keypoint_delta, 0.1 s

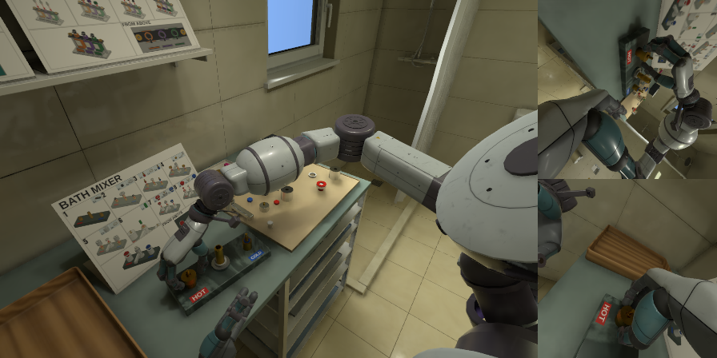R -224 629 473, 0 100 1, -80 0 -60, 43, tips 21 26 153, 34 90 154, 9 90 154. L -59 532 335, 51 -52 68, 4 -78 -63, 119, tips 21 14 152, 30 -130 154, 6 -130 154. Base. Camera 1504, -1 56 83, 100 1 0

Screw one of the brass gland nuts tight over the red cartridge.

R500501501488500515512500480t500500500i500500500m500500500 L500500500500501499500501500t500500500 B500500500
